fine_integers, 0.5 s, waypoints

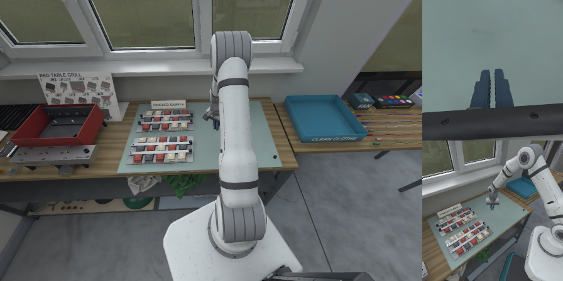R 558 -207 77, 0 0 -100, 88 47 0, 6. Base. Head -27 52. Camera -9 116 793, 55 -28 -79, -46 -89 0
55750,-20734,7719,-16128,-26925,-17,592,0,0,0,-4729,9077

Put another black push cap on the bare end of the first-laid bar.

55308,-37763,5660,-14391,-27820,-17,3361,-13,-2,2,-4722,9074
